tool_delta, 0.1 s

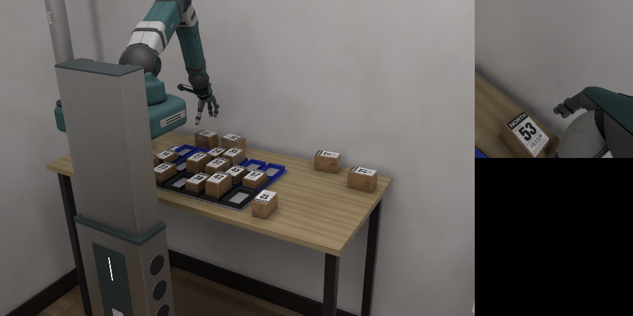R -157 698 2002, -17 98 7, 48 2 88, 96, tips 15 -15 122, 21 105 125, 4 109 123. Base. Camera 851, -1 40 91, 100 3 0

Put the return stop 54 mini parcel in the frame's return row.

R489506501500501503500t500508503i501493501m500494502 B500500500
